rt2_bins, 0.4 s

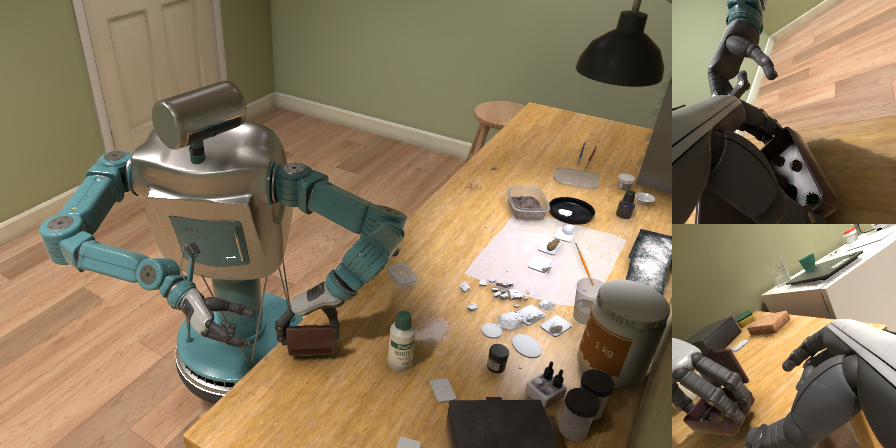R 633 232 68, -16 91 -38, 98 18 0, 47, tips 16 5 124, 15 90 125, 6 44 74. L 609 356 42, 1 0 -100, -20 98 0, 87, tips 15 4 124, 22 -98 125, 4 -99 125. Camera 1485 517 901, -83 -10 -55, -13 99 1

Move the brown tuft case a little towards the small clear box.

0 128 128 128 128 128 128 130 128 128 128 128 128 128 128 128 128 125 128 115 128 128 124 62 128 128 128 128 128 128 128 128 128
